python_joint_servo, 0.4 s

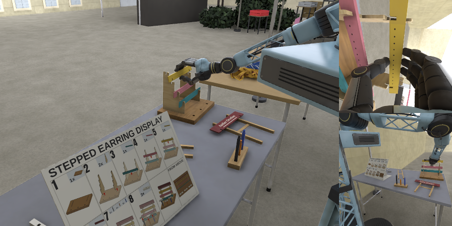R joints 49 97 58 84 -82 -15 -11, 958 17 216, 78 55 -30, 25 17 95, 27, tips 0 -26 176, 30 24 178, 0 24 178, -30 24 178. Torso joints 793. Base. Camera -296 690 662, 81 -39 -44, -43 -90 1
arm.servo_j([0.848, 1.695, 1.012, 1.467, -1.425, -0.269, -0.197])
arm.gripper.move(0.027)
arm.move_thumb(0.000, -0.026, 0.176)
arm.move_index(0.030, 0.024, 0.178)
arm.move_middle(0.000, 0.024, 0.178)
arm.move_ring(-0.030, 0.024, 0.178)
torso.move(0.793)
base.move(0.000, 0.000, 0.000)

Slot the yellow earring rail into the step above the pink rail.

arm.servo_j([0.839, 1.722, 0.999, 1.438, -1.479, -0.302, -0.164])
arm.gripper.move(0.012)
arm.move_thumb(0.000, -0.006, 0.168)
arm.move_index(0.030, 0.010, 0.174)
arm.move_middle(0.000, 0.013, 0.174)
arm.move_ring(-0.030, 0.010, 0.174)
